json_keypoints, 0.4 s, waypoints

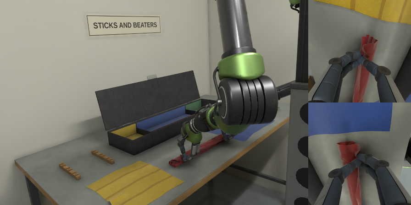R 299 -157 832, 31 0 -95, -95 0 -31, 0, tips 0 -4 145, 12 3 147, -12 3 147. L 314 126 838, 31 0 -95, 95 0 31, 0, tips 0 3 145, 12 -5 147, -12 -5 147. Base. Camera -289 822 1295, 72 -65 -24, -68 -73 -8
{"right": {"points": [262.1, -156.4, 946.6, 308.7, -156.6, 835.6, 289.7, -156.6, 829.4], "thumb": [0.0, -4.0, 145.5], "index": [11.5, 2.7, 146.7], "middle": [-11.5, 3.0, 146.7]}, "left": {"points": [277.0, 125.7, 951.9, 323.8, 125.7, 840.9, 304.8, 125.7, 834.7], "thumb": [0.0, 3.4, 145.3], "index": [11.5, -5.0, 146.7], "middle": [-11.5, -5.3, 146.6]}, "base": [0.0, 0.0, 0.000]}

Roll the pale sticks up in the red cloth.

{"right": {"points": [265.8, -156.8, 943.6, 300.5, -157.0, 828.3, 280.9, -157.0, 824.1], "thumb": [0.0, 25.1, 126.5], "index": [11.5, -20.4, 133.5], "middle": [-11.5, -20.8, 133.2]}, "left": {"points": [280.6, 124.8, 948.3, 315.1, 125.4, 833.0, 295.6, 125.5, 828.8], "thumb": [0.0, -25.4, 126.1], "index": [11.5, 18.7, 134.0], "middle": [-11.5, 17.6, 133.9]}, "base": [-0.1, 0.0, 0.000]}
